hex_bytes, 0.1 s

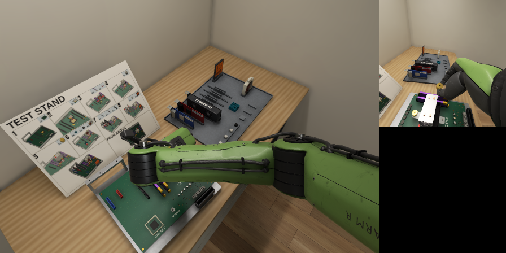R -46 544 372, -16 89 43, 80 -14 58, 4, tips 16 34 124, 16 60 125, 7 45 63, -10 43 56. Base. Camera 730, 0 78 63, 100 0 0

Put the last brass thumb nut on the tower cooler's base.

7887B080E7CB761880FEA800800800800800800800800800800800800800800800
